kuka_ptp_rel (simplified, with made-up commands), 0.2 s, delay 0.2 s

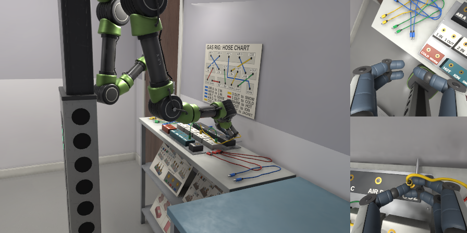R joints -12 9 79 51 -61 65, 621 -19 899, 56 17 -81, 19 -98 -8, 0, tips 0 -6 127, 12 14 133, -12 -2 127. L joints 26 -14 141 27 -110 100, 358 340 1060, 11 33 -94, 48 -84 -24, 16, tips 0 17 129, 12 -16 131, -12 -16 130. Torso joints 745. Base. Camera -215 -1118 1334, 41 88 -24, 91 -42 3

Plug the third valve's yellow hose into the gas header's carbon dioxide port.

; hold
